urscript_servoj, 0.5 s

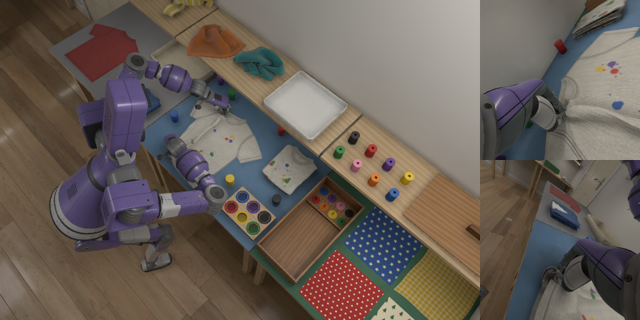R joints 99 11 -97 116 -129 54 -159, 295 170 747, 0 2 -100, 0 100 2, 0, tips 16 43 122, 20 59 125, 4 58 125, -12 52 122. L joints 117 60 -109 91 -112 28 -158, 597 290 735, 4 4 -100, -93 37 -3, 0, tips 15 -44 121, 20 -58 125, 4 -58 124, -13 -55 122. Torso joints 319. Base. Camera 230 -779 2353, 19 43 -88, 92 -39 1
servoj([1.7304, 0.1835, -1.6971, 2.0189, -2.2563, 0.9468, -2.7754]) # right
rq_move(255) # right
set_thumb([0.016, 0.043, 0.122]) # right
set_index([0.020, 0.059, 0.125]) # right
set_middle([0.004, 0.058, 0.125]) # right
set_ring([-0.012, 0.052, 0.122]) # right
servoj([2.0346, 1.0465, -1.9071, 1.5801, -1.9613, 0.4933, -2.7505]) # left
rq_move(255) # left
set_thumb([0.015, -0.044, 0.121]) # left
set_index([0.020, -0.058, 0.125]) # left
set_middle([0.004, -0.058, 0.124]) # left
set_ring([-0.013, -0.055, 0.122]) # left
set_torso([0.319])
set_base([0.000, 0.000, 0.0000])

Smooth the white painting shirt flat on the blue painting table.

servoj([1.7803, 0.2416, -1.6536, 2.0897, -2.1818, 0.9704, -2.7628]) # right
set_thumb([0.019, 0.067, 0.110]) # right
set_index([0.020, 0.039, 0.117]) # right
set_middle([0.005, 0.048, 0.121]) # right
set_ring([-0.012, 0.053, 0.121]) # right
servoj([2.0771, 1.0587, -1.8704, 1.6529, -2.0252, 0.5576, -2.6883]) # left
set_thumb([0.019, -0.067, 0.110]) # left
set_index([0.020, -0.042, 0.118]) # left
set_middle([0.004, -0.052, 0.121]) # left
